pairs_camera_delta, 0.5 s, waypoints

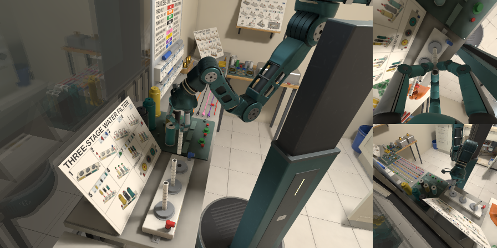R -19 12 813, -8 82 57, 98 16 -9, 8, tips 0 -11 149, 11 6 149, -11 6 149. Base. Camera 697, 9 -82 -56

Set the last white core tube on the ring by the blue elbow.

position x=-1 y=+63 z=+32 rotation rx=+0.1 ry=-0.6 rz=-0.5 grip=+39 thumb thumb_x=+0 thumb_y=+35 thumb_z=-30 index index_x=-42 index_y=-24 index_z=-50 middle middle_x=+42 middle_y=-24 middle_z=-49 | base forward=+0 left=+0 turn_left=+0.0
